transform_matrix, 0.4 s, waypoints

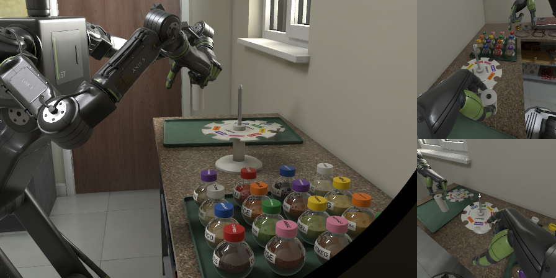R 470 -63 295, -32 47 -82, 83 56 0, 59, tips 15 -4 125, 15 97 125, 6 44 74, -10 40 66, -21 39 59. L 431 265 238, -30 -39 -87, -80 60 0, 18, tips 15 -22 124, 15 -67 126, 7 -44 64, -10 -41 57, -22 -41 52. Base. Camera 737 -1177 489, -18 94 -29, 98 19 0
right matrix: -0.457 0.829 -0.322 0.470 0.683 0.559 0.471 -0.063 0.570 -0.005 -0.822 0.295; gripper: 0.059; thumb: 0.015 -0.004 0.125; index: 0.015 0.097 0.125; middle: 0.006 0.044 0.074; ring: -0.010 0.040 0.066; little: -0.021 0.039 0.059
left matrix: -0.526 -0.797 -0.297 0.431 -0.693 0.604 -0.394 0.265 0.493 -0.001 -0.870 0.238; gripper: 0.018; thumb: 0.015 -0.022 0.124; index: 0.015 -0.067 0.126; middle: 0.007 -0.044 0.064; ring: -0.010 -0.041 0.057; little: -0.022 -0.041 0.052
base: 0.000 0.000 0.000

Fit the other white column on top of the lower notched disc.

right matrix: -0.457 0.829 -0.321 0.470 0.683 0.559 0.471 -0.063 0.570 -0.004 -0.822 0.295; thumb: 0.015 -0.004 0.124; middle: 0.006 0.044 0.075
left matrix: -0.381 -0.898 -0.219 0.481 -0.781 0.439 -0.444 0.225 0.495 0.001 -0.869 0.304; gripper: 0.003; thumb: 0.017 -0.043 0.119; index: 0.018 -0.047 0.119; middle: 0.007 -0.045 0.063; ring: -0.010 -0.043 0.055; little: -0.021 -0.041 0.051
